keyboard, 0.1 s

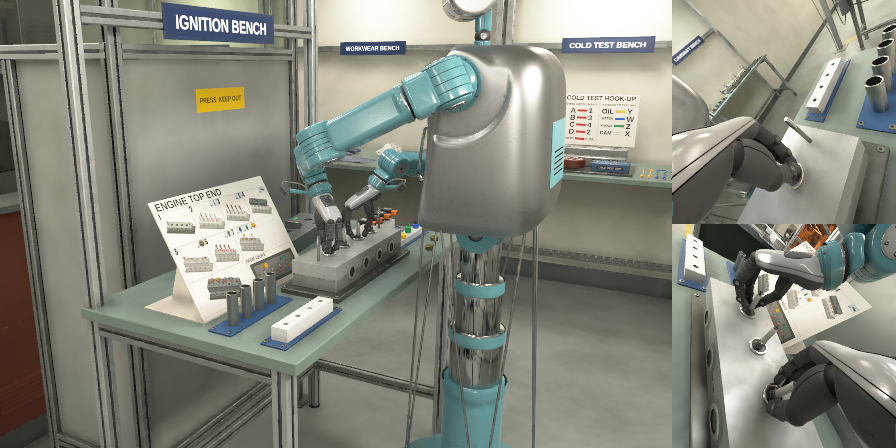R 63 467 1712, 0 100 1, -99 0 -17, 22, tips 15 28 124, 24 65 126, 6 66 125. L -21 464 1560, 0 100 -1, -55 1 83, 0, tips 22 -43 123, 23 -53 124, 6 -57 125. Base. Camera 572, 0 25 97, 100 0 0

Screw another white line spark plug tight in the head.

R> a1 f1 w1 q11
